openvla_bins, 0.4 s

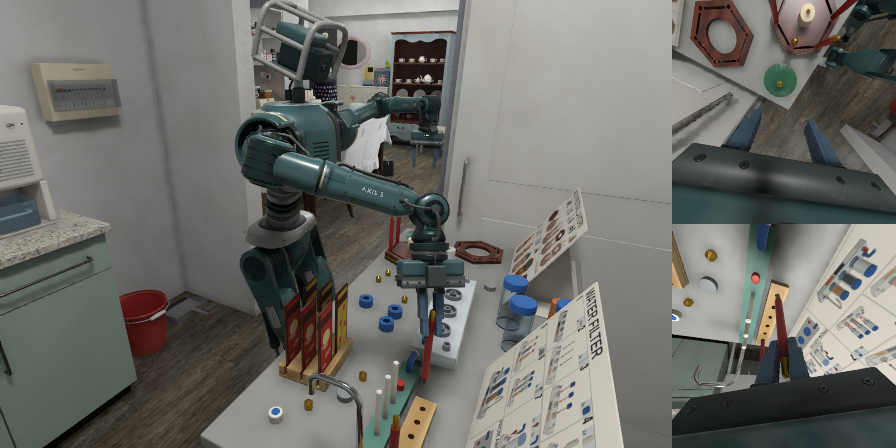R 168 185 697, 1 100 -5, 100 -1 6, 13. L 321 -218 1435, -1 93 37, -98 -9 19, 60. Base. Camera 1436, 1 -93 -37

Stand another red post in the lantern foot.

160 101 194 128 96 115 0 128 128 128 128 128 128 140 128 128 128
